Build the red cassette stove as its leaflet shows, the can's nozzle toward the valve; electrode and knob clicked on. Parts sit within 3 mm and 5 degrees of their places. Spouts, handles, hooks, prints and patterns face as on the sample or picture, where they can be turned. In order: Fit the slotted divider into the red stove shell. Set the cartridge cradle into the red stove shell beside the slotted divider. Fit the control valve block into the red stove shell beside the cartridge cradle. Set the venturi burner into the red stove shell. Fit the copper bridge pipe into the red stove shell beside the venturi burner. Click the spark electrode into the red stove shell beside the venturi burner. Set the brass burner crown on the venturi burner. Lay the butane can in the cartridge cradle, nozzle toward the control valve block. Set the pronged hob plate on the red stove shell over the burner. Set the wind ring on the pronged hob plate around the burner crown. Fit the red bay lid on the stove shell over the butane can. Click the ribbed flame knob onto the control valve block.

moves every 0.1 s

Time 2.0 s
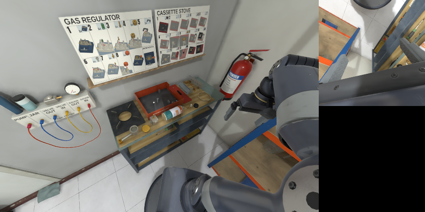C548 R586592311501600500403501523110e539523242

hold
B504499500
B513495500
B526490500
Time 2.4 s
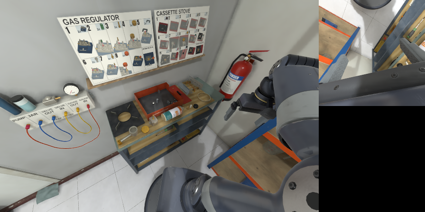C548 R587592311501600501403501523110e539523242

B538486500
B547482501
B554480501
B558478500
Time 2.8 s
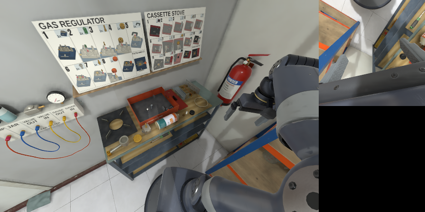C548 R586592311501600500403501523110e538523240

B559478500
B555479501
B550481501
B541485500
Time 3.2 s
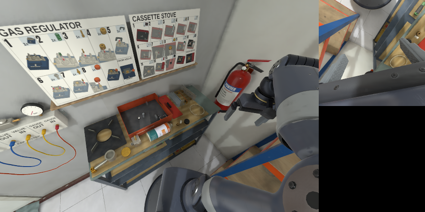C549 R586592311500600500403500523110e538523240

B531489500
B519493500
hold
hold
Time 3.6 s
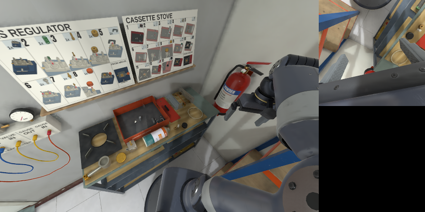C549 R586592310500600500403500523110e539523242

hold
hold
hold
hold
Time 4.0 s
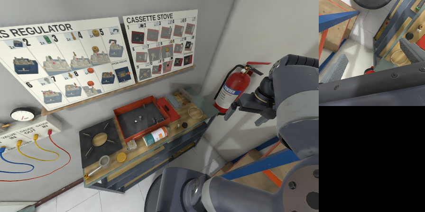C548 R586592311501600500403501523110e539523242

R499503508501498500460
R497507517501496501460
R494512528501495501460
R493516536502493501460
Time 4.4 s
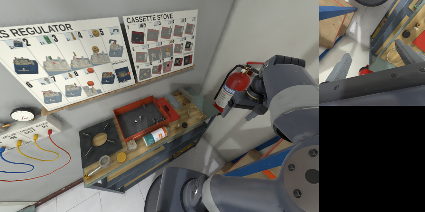C548 R584596320500600502401499517088e543523247

R492519543503491502460
R491520548504491502460
R489522551504490502460
R489522551504490502460
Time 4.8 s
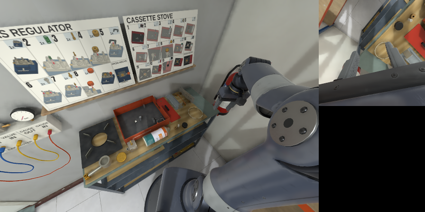C548 R580605341496600506400496502052e550524261

R490522552505490502466
R490522551505490501500
R490522551505489501500
R490523551505489501500
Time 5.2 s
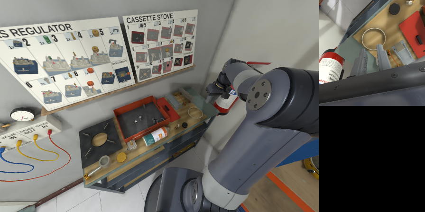C549 R576614363493599511401495486023e555528279

R491523550505490501500
R491522550505490501500
R490522550505490501500
R490523550505490501500
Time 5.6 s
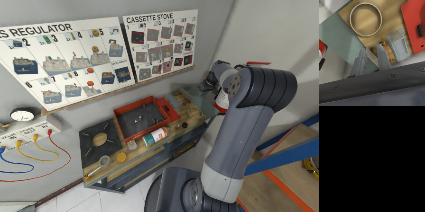C549 R572623382490598515404495473023e558537297

R490524550505490501500
R491523549506491500500
R491524550506490500500
R491524549506490500500
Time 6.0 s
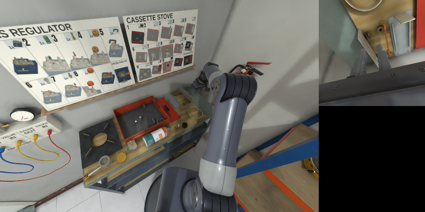C549 R568635407487597521410497457023e559551314

R492523545505491500500
R492521540505492500500
R494519532504494500500
R495517524503496500500
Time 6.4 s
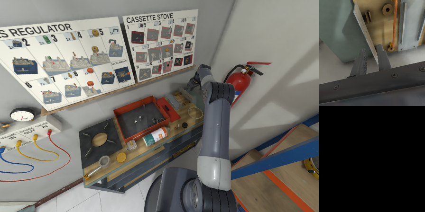C549 R564645423484596524415499447023e559569327

R497513515502497500500
R498509509
R499504504
hold
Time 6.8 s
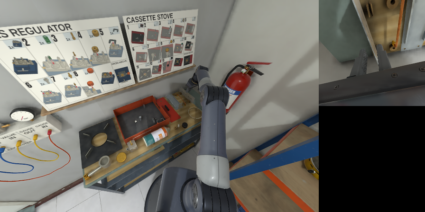C549 R564648427484595525416500446023e559576331

R500499499501500500500
hold
hold
R501499499
hold
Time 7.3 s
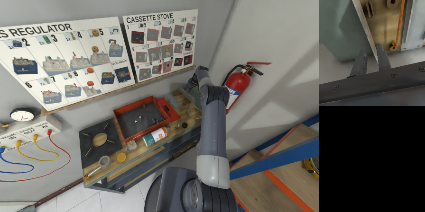C549 R564648427484595526416500446023e559575331

R500503500
R498510502
R497515503
R498516503
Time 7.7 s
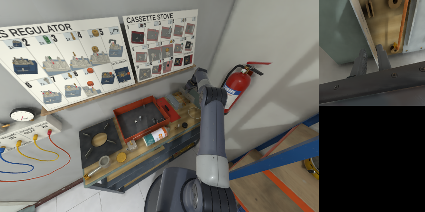C549 R563652428484595526416500446023e559578332

R498514502
R499509501
R500505500
R500501500
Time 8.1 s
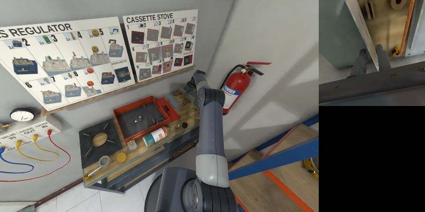C549 R562657429484595526416500446023e559581333

hold
hold
R501499499500501500478
hold
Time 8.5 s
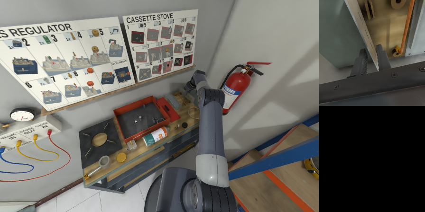C549 R562657429484595526416500446017e559581333

hold
hold
hold
hold
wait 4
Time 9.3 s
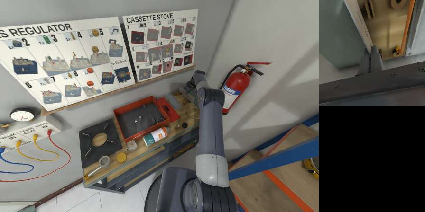C549 R562657429484595526416500446002e559581333

R500498497
hold
hold
hold
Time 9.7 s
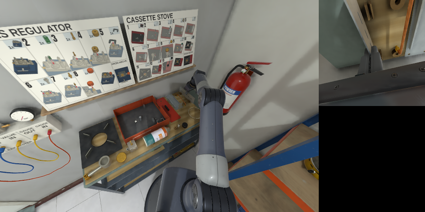C549 R562657429484595526416500446002e559580333

R501492499
R501485498
R499479497
R496477496
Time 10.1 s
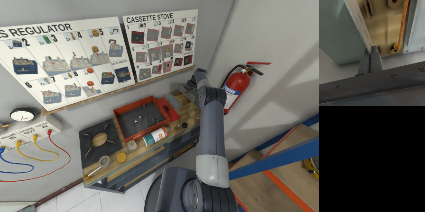C549 R562652428484595526416500446002e558578332

R489476492
R480478486
R470479480500501500500
R463481476499501499500
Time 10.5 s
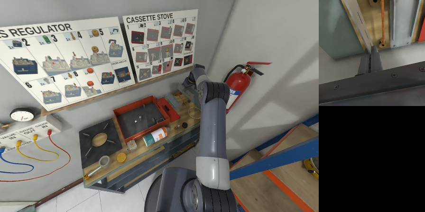C549 R554643423484595526415500447002e554567327

R460482473
R457483471
R456486471500501501500
R455489470
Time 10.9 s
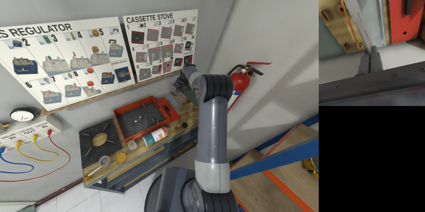C549 R535636411485595526415501448002e544553317

R456492471500501501500
R455492471500501501500
R454493470500501501500
R455493470500501501500
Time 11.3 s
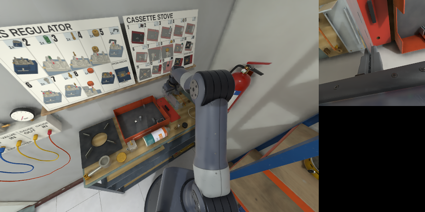C549 R515633399484595526414500449002e536544308

R455496471
R456500472500501500500
R458507472
R460513474500501500500
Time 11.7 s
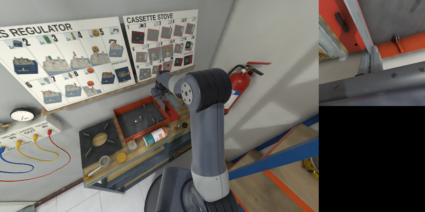C549 R496634387485595527413500450002e528540301

R465517478
R470519481500500500500
R478517487
R485514491
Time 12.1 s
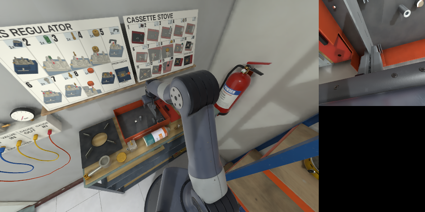C549 R483642380485595527413500451002e522542300

R491511495500500500500
R495507498
R498503499
hold
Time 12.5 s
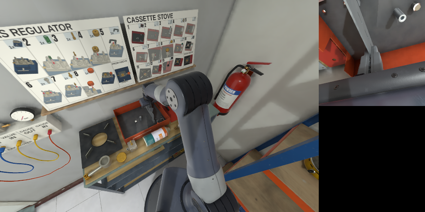C549 R479646379485595527413500451002e519543301

hold
hold
R501502502
R501505503
R500506502
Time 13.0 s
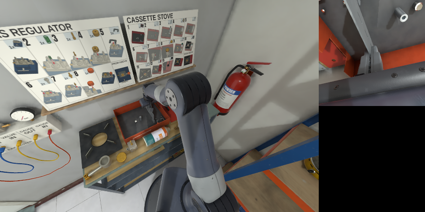C549 R480648379485595527413500451002e519544302

R500505500501500500500
R501505499
R501506499
R501506499
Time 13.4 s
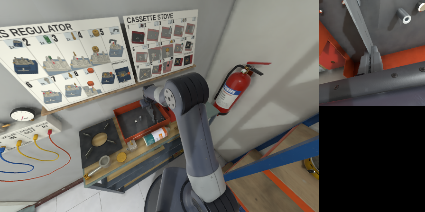C549 R479650380485595527413501451002e518545303

R501506499
R501505499
R501506499
R501505499
